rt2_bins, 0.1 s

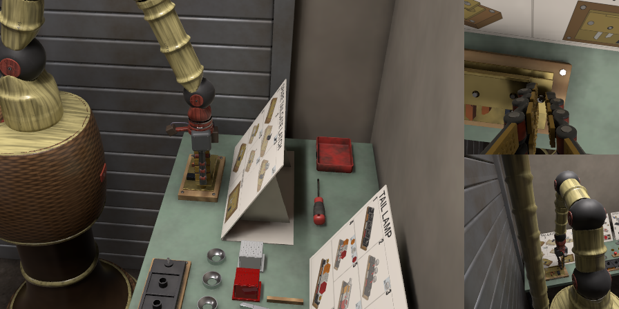R 502 -39 62, 0 0 -100, 12 -99 1, 9. Base. Camera 646 -1299 1078, -4 80 -59, 100 5 0

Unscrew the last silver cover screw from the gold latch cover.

0 128 128 128 128 128 165 242 128 128 128
